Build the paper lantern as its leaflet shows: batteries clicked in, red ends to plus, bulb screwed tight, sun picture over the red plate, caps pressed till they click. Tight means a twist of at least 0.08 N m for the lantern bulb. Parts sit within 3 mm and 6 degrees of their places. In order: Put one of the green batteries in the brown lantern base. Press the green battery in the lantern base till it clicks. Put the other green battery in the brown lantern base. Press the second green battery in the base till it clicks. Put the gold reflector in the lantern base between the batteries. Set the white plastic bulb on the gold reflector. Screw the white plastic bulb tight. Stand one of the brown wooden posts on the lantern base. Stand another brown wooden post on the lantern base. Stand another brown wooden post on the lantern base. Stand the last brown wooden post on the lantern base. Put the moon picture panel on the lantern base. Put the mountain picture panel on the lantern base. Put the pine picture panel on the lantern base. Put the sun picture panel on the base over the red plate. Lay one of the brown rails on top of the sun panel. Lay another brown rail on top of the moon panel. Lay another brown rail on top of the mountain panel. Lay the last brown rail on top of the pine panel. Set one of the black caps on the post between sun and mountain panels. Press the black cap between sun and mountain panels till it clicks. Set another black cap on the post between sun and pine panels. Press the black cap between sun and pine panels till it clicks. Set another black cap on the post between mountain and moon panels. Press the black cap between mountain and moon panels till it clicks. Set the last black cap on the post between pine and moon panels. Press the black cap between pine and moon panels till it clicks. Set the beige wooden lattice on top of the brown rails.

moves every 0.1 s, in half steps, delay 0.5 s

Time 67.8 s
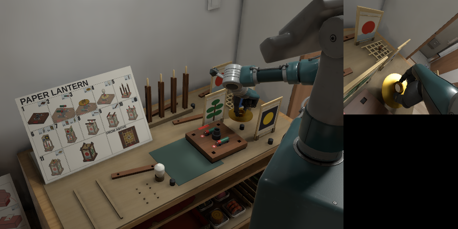C535 R566690527499600500571500570018t515524624i515568625m506544564r490541557l479540552e617615468

R487528487
R501522497
hold
hold
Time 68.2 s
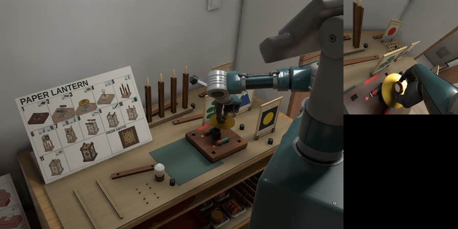C535 R546687512499600499557501582018t515524624i516568625m506545563r490542556l478541551e612622470

R501498496
hold
R503502497503500501500
R503506497
